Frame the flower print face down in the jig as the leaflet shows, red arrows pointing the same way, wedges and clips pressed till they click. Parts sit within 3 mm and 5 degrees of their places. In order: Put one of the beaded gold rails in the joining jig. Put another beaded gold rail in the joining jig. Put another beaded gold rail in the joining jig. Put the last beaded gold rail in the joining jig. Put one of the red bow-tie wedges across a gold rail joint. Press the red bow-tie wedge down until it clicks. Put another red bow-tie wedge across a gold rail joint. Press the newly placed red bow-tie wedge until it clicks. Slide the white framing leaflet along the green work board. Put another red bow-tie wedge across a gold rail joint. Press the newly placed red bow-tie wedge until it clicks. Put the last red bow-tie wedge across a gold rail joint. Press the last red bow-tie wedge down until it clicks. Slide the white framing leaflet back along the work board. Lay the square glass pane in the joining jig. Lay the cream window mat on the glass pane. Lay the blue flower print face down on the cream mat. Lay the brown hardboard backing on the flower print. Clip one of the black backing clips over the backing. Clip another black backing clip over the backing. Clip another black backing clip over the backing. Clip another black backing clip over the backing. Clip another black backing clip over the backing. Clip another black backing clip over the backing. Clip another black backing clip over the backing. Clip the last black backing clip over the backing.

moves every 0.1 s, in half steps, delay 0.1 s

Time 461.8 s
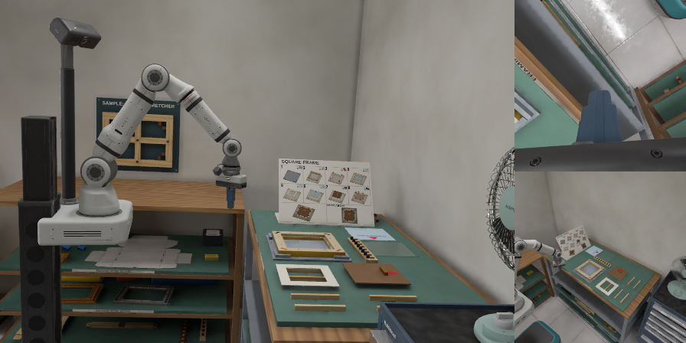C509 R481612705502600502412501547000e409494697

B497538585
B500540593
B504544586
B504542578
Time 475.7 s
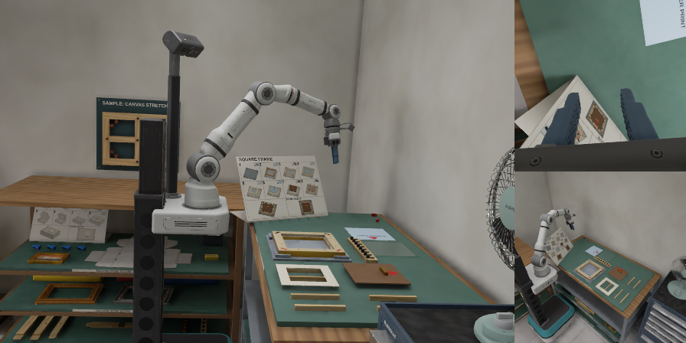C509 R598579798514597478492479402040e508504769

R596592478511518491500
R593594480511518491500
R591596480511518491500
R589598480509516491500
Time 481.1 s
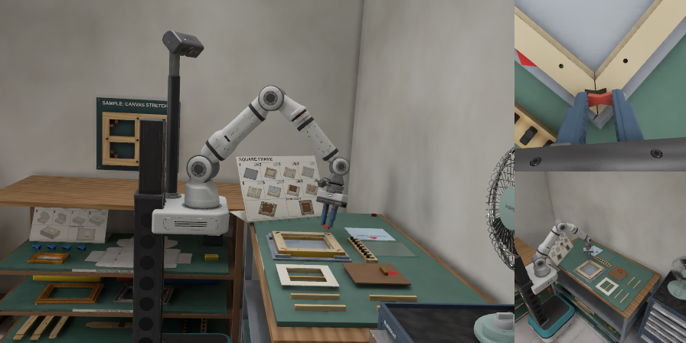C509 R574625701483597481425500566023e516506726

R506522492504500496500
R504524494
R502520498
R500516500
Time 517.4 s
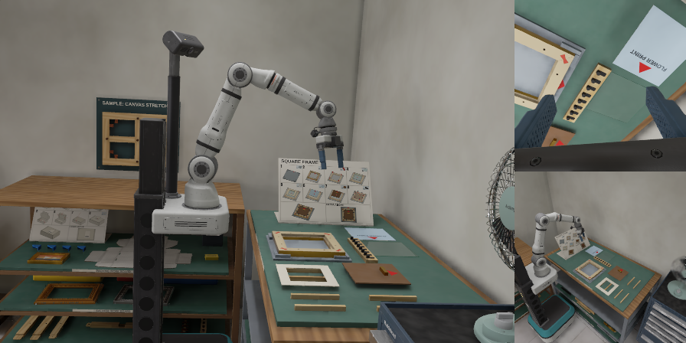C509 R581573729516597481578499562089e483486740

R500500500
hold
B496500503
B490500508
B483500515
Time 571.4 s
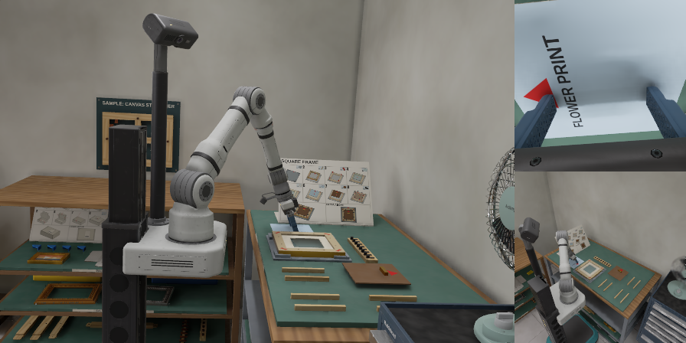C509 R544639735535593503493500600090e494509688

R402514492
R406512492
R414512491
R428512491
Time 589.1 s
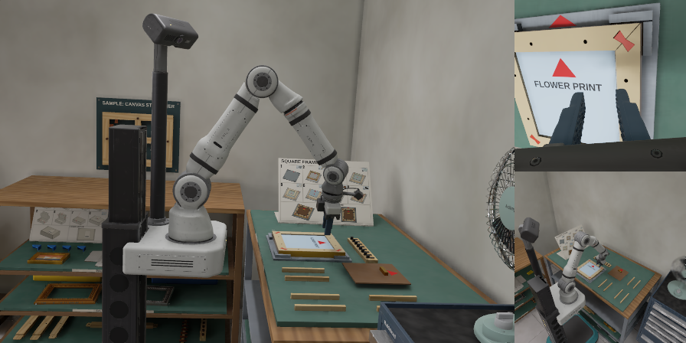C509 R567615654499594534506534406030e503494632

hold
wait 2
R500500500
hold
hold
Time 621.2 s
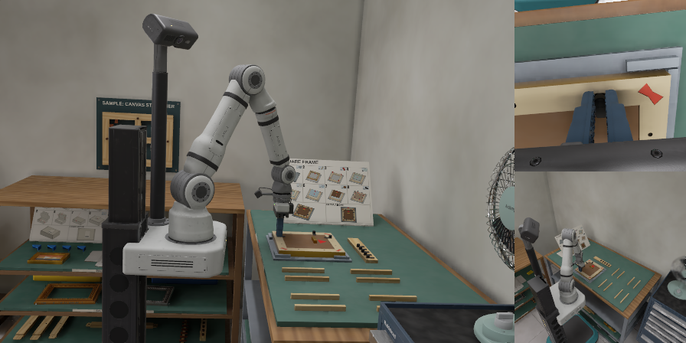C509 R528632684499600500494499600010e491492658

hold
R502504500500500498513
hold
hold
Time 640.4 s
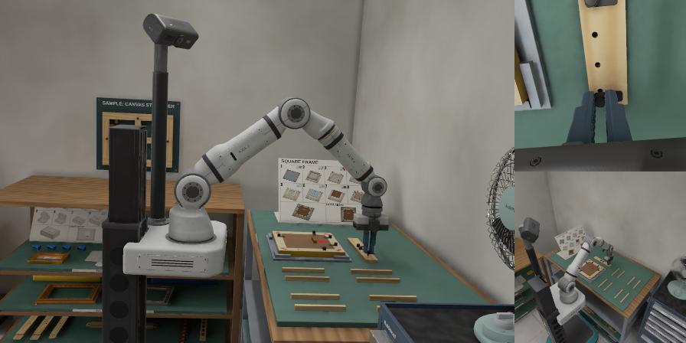C509 R603631649501600500600499508009e529516640

R426464501500446502500
R398486502500422502500
R382500502500408502500
R376500502500406500500
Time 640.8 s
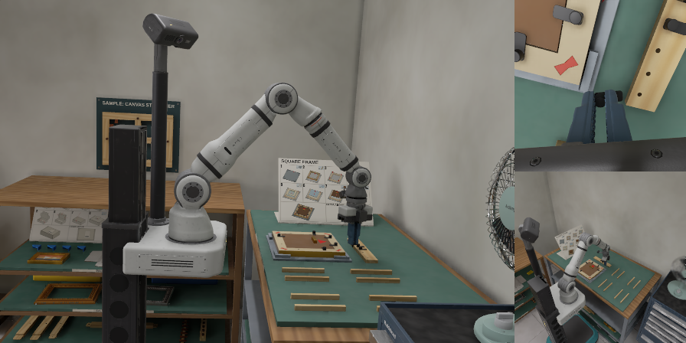C509 R586625649501600500587499549009e519506639

R376500502500406500500
R376500502500408502500
R380502502498408502500
R386502501498414502500
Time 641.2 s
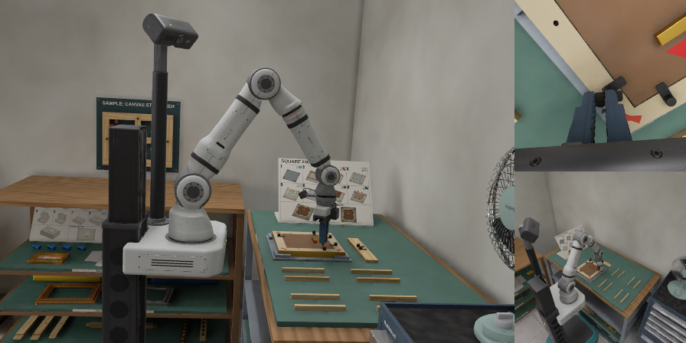C509 R561625650501600500539499592009e505495639

R408500500500430502500
R436500500500452502500
R470500502500474500500
R490500501
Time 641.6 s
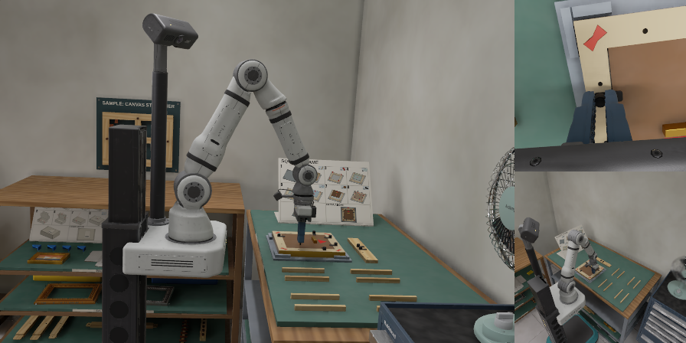C509 R544626650501600500495500600009e494489639

hold
hold
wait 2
R502512500500502502500
R502522500500502504500
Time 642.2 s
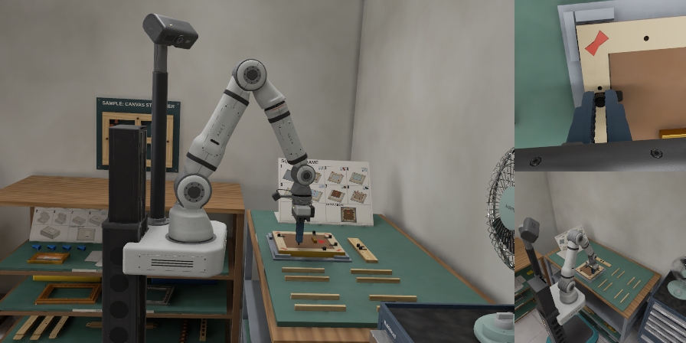C509 R543626650501600500493500600009e493489639

R502524500
R502518500
R500514500
R500514500
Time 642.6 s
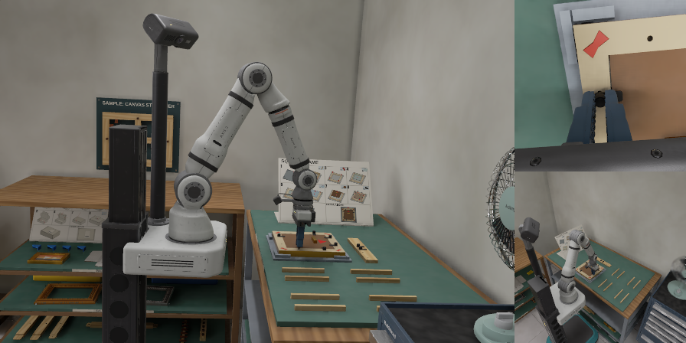C509 R544630650499600500494500600009e498491640

R500512500
R500508500
hold
R500510500
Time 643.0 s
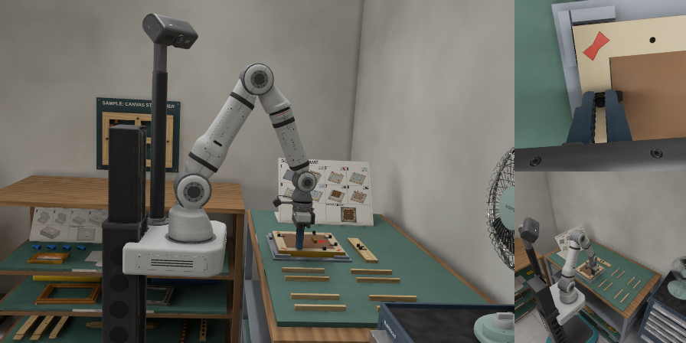C509 R544631650499600500494500600009e499492640

hold
hold
R500522500
R500532500
R502532500
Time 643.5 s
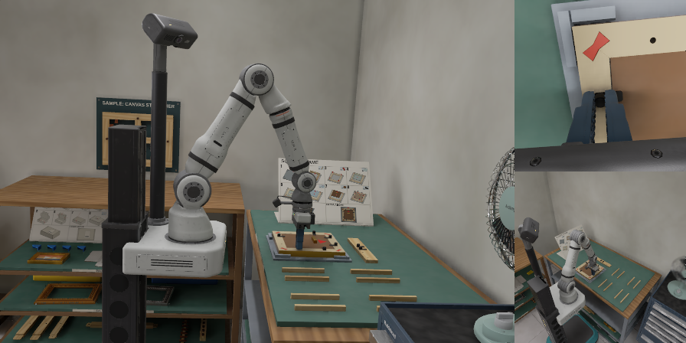C509 R544632650499600500494500600010e499492640

hold
hold
R502516500
R502506500500500500513
R502502500
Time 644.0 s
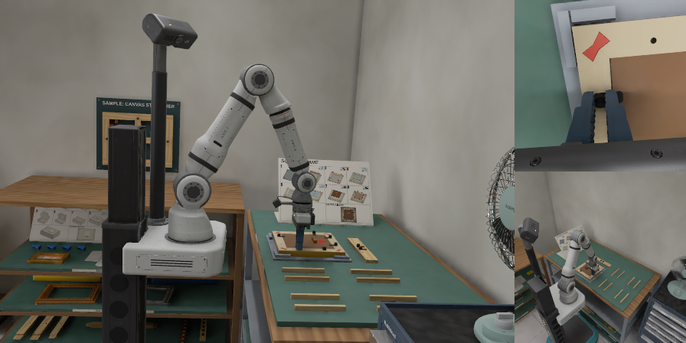C509 R544632650499600500494500600010e500492640

hold
hold
R500500502
R502484502
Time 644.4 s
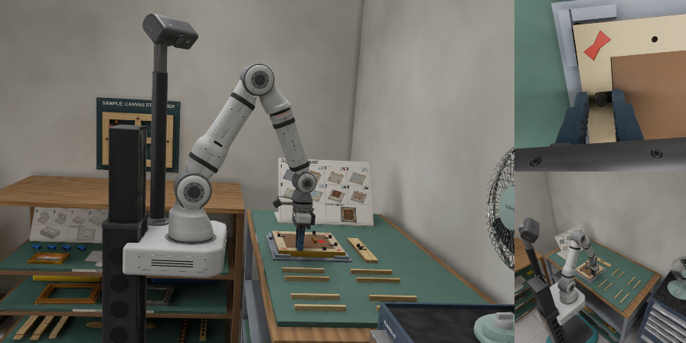C509 R544632649499600500494500600023e500492640

R510468507
R539464521
R572476537
R599494546
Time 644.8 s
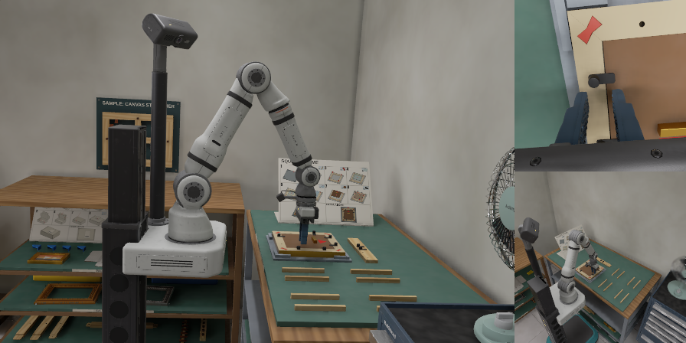C509 R549626652500600500494500600023e497491640

R607506551
R607510553
R609510555
R609510553
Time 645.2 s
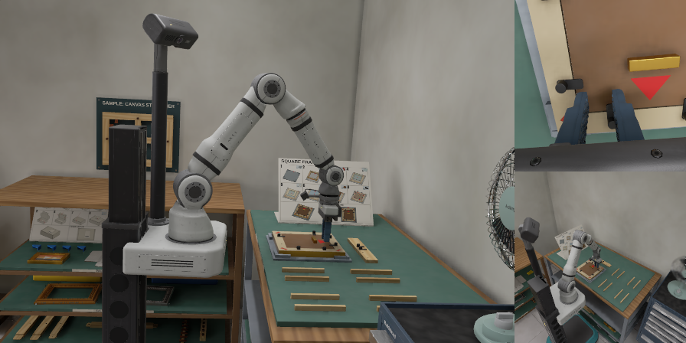C509 R570627663499600500494500600023e509498645

R609510553
R605508551
R597508548
R576506537
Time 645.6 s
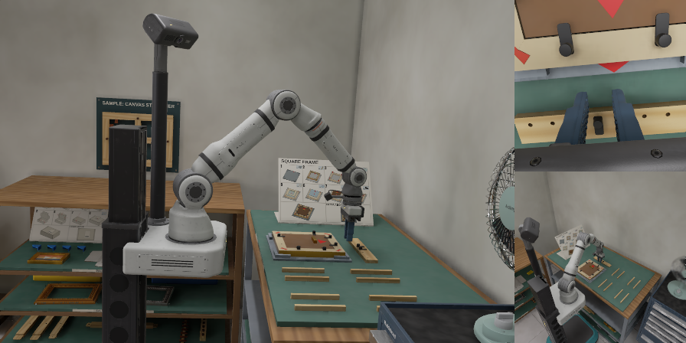C509 R592629674499600500494500600023e522511651

R552506525500500498500
R525502512
R508500504
hold
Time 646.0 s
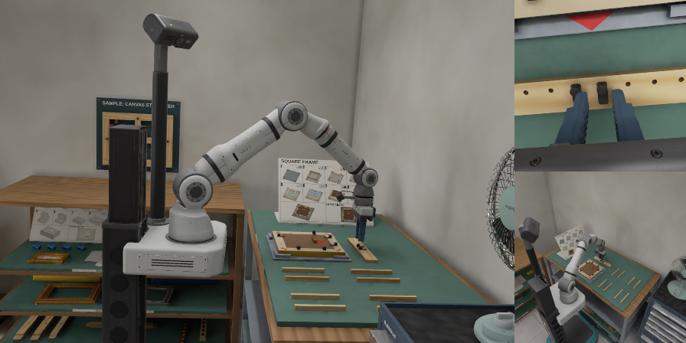C509 R602630679499600500494500600023e528519655

hold
R498512502
R496524502500498498500
R496532502
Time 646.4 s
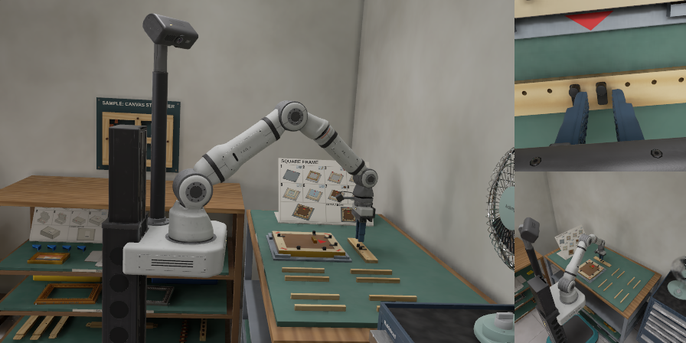C509 R601631679500600500494500600023e529520655

R498528502
R498518500
hold
hold
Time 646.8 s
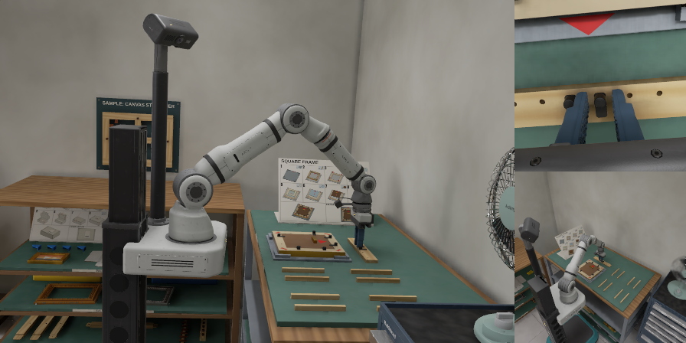C509 R601636679500600500493500600023e530522655

R500498500500500500477
hold
hold
hold
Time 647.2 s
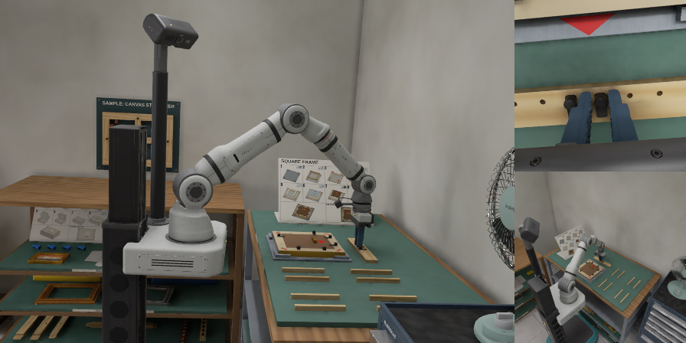C509 R601636679500600500493500600012e530522655

hold
hold
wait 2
R500480500
R498460502500502500500
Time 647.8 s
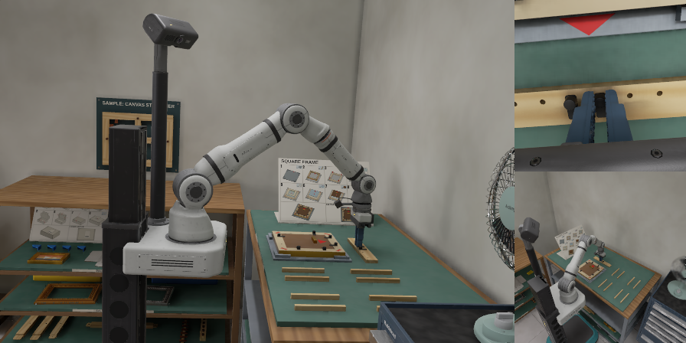C509 R601636679500600500493500600010e530522655

R482444505500512500500
R457446511500528500500
R424464525500554500500
R394486535500578500500
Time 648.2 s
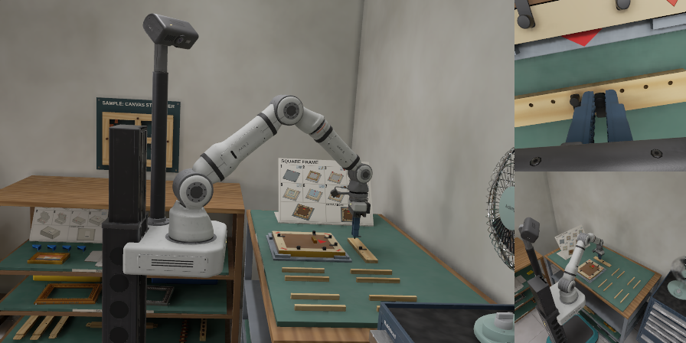C509 R596626681501600500507500600010e525515655

R377500538502590500500
R373502538502594500500
R371500538502594502500
R373500540500594502500
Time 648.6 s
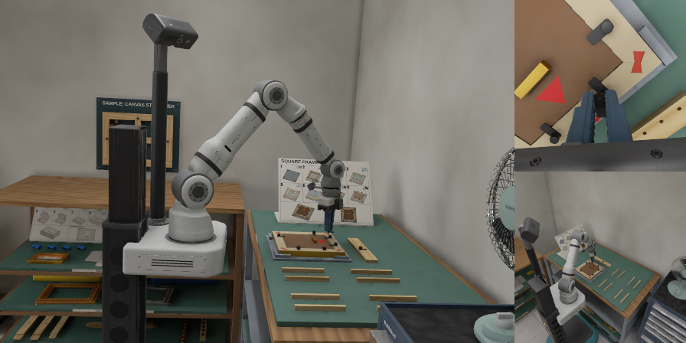C509 R571625689501600500565499576010e511504658

R375500540500592502500
R383502537502588500500
R406502528502570500500
R435500520502550502500
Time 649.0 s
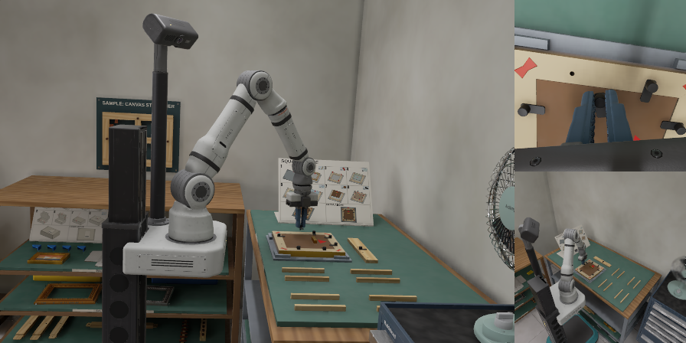C509 R546626696501600500597499523010e498496661

R467500510500526502500
R490500503500510502500
R500500500500502500500
hold
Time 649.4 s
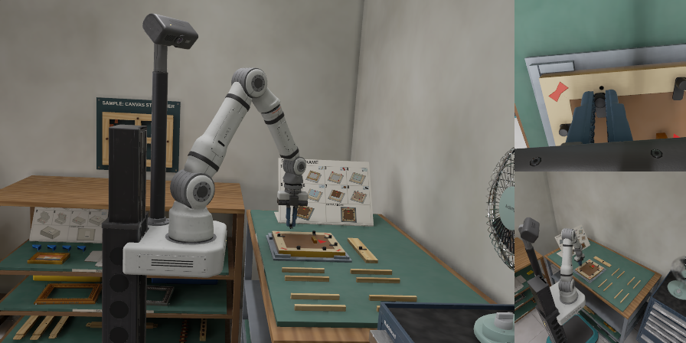C509 R539626698500600500600500507010e493494662

hold
R502512500
R502524500500500502500
R502530500
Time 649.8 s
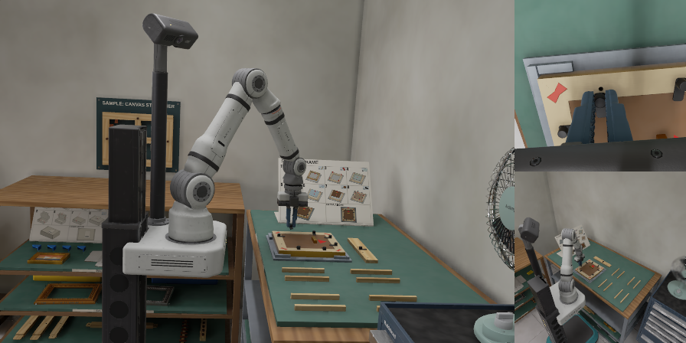C509 R540627698500600500600500507010e494495662

R502524500
R500516498
R500512498
hold
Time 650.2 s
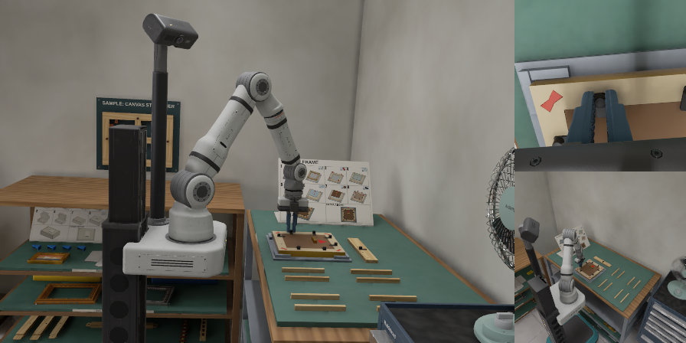C509 R540631698500600500600500507010e497497664

R500508500
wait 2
R500514500
R500520500
R500526500
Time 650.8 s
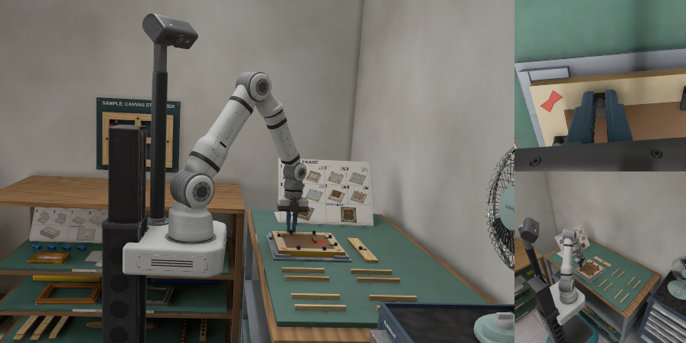C509 R540631698500600500600500507010e497497665

R500532500
hold
hold
R500516498
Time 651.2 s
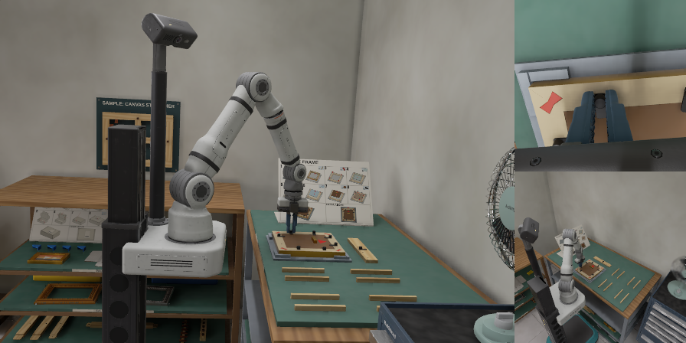C509 R540632698500600500600500507010e498498665

R500504498500500500513
R500502498
hold
hold
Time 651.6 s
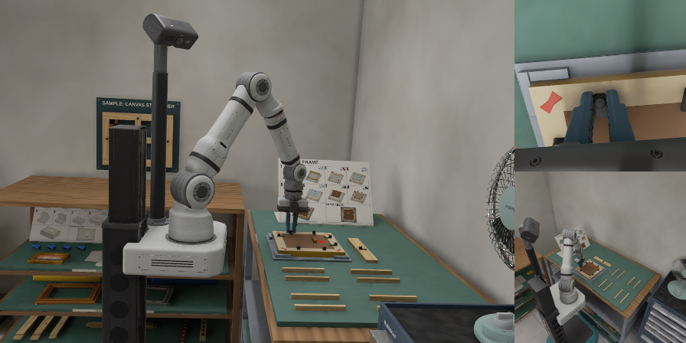C509 R540632698500600500600500507017e497497664

hold
hold
R500496500
R502480500
R510464497
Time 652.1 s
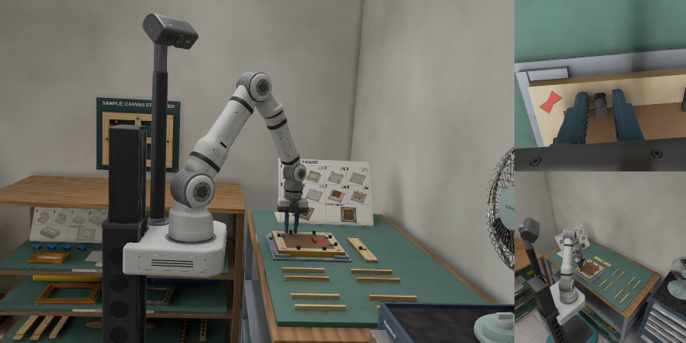C509 R540632698500600500600500507023e497497665

R543464481
R578478465
R603496456
R611506453
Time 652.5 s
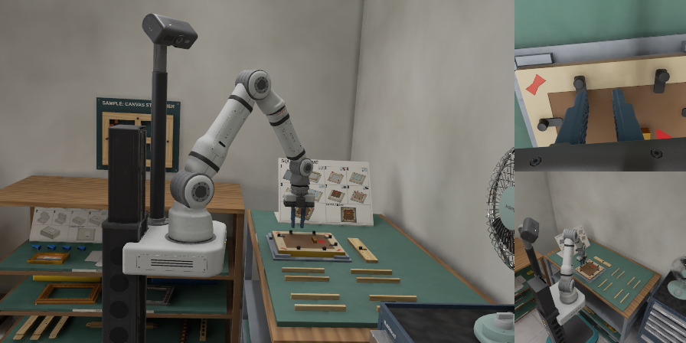C509 R548626695500600501600500507023e498496660

R613508451
R615508449
R613510449
R613510451
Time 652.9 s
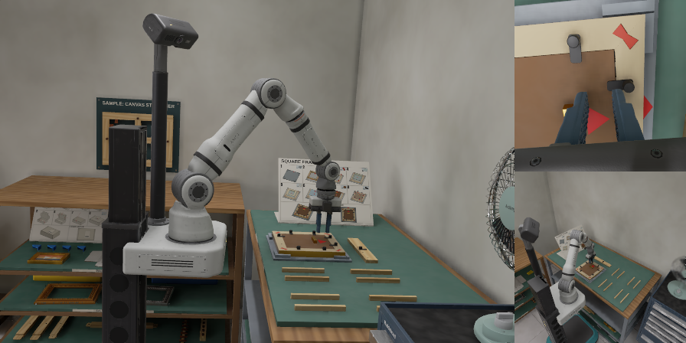C509 R571627685500600501600500507023e511503656

R609510453
R603508454
R580506465
R556504475
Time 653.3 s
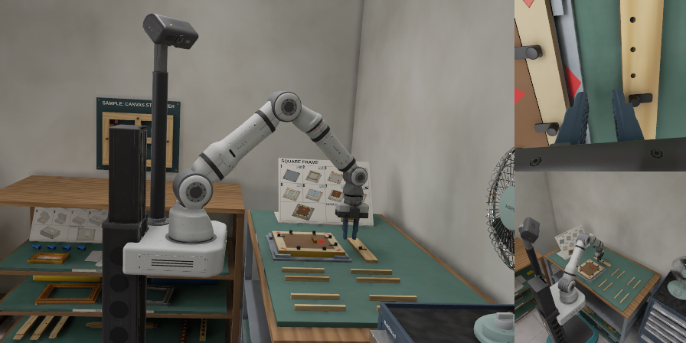C509 R594629675499600501600501507023e524513652

R529502488
hold
hold
hold
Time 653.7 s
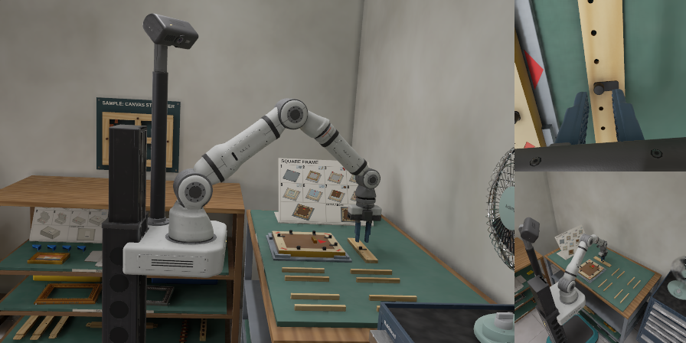C509 R602630671500600501600500507023e528518651

hold
R498514502498500500500
R498528502
R498534502
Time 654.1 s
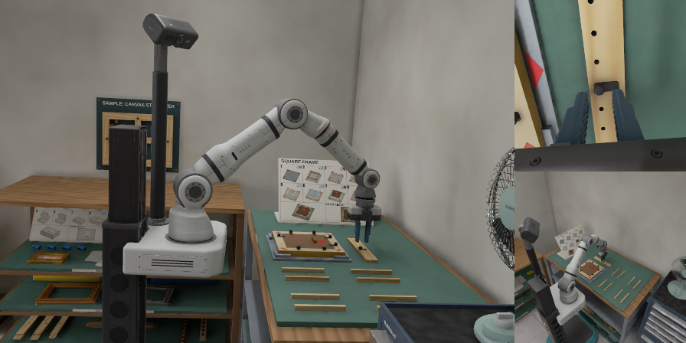C509 R602630672500600500600500507023e528518651

R500528500
R498518500
hold
hold
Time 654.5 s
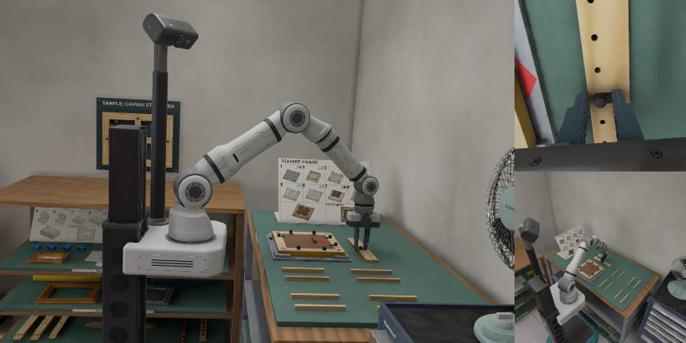C509 R602636672500600500600500507023e530521652

R500500500500500500477
hold
hold
hold
